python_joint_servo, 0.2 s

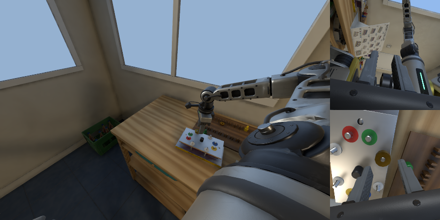R joints 37 99 -62 108 -90 64 150, 297 -491 884, 0 0 -100, 66 -75 0, 44. L joints 103 52 -147 108 -159 -66 126, 302 102 1001, -32 -95 0, -1 0 100, 25. Torso joints 434. Base. Camera 106 -58 1323, 60 -54 -59, -67 -75 0
right.servo_j([0.643, 1.736, -1.084, 1.885, -1.576, 1.118, 2.613])
right.gripper.move(0.044)
left.servo_j([1.790, 0.904, -2.563, 1.885, -2.775, -1.144, 2.203])
left.gripper.move(0.025)
torso.move(0.434)
base.move(0.000, 0.000, 0.000)

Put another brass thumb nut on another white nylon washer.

right.servo_j([0.634, 1.859, -1.143, 1.874, -1.477, 1.043, 2.124])
